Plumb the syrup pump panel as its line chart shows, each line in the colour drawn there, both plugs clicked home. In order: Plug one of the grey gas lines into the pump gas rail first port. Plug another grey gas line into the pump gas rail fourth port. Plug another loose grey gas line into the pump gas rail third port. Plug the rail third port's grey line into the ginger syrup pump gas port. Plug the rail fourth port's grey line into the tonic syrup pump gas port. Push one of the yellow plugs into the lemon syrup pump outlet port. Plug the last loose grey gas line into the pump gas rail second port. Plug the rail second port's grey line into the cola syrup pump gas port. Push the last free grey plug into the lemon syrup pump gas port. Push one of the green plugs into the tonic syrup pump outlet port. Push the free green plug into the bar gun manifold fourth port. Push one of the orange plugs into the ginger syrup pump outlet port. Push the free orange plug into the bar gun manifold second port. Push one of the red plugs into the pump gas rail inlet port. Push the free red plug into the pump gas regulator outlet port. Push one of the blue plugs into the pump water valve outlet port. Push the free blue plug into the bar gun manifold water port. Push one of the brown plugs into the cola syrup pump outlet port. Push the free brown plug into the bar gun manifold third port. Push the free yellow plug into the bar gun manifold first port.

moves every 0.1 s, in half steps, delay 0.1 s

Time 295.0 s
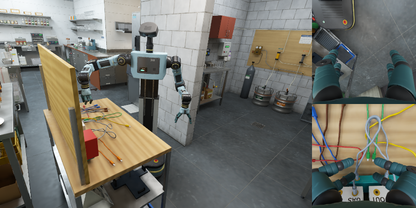C523 R368637562501600501559500419037t519474610i519527611m481526611r481473611e362575635 L567675582501600500600499495112t519566631i519434631m481434631r481566631e566619656

B469473500
B477480500
B486487500
hold
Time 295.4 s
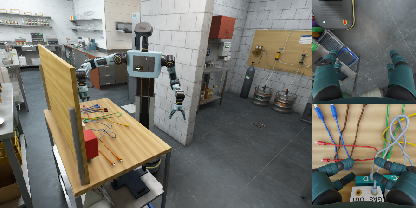C523 R358637575501600501559500420037t519474610i519527611m481526611r481473611e350575649 L557675595500600500600500495112t519566631i519434631m481434631r481566631e554619670

hold
hold
hold
hold
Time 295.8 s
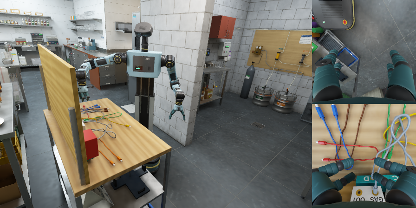C523 R358637575500600501559501420037t519474610i519527611m481526611r481473611e349575650 L557675595500600500600500495112t519566631i519434631m481434631r481566631e553619671

hold
hold
hold
hold
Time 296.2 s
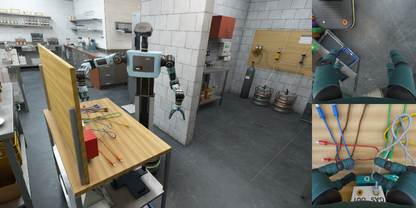C523 R358637575501600501559500420037t519474610i519527611m481526611r481473611e349575650 L557675595500600500600500495112t519566631i519434631m481434631r481566631e553619671

hold
hold
R505500503500498500500
R523504506500486500500
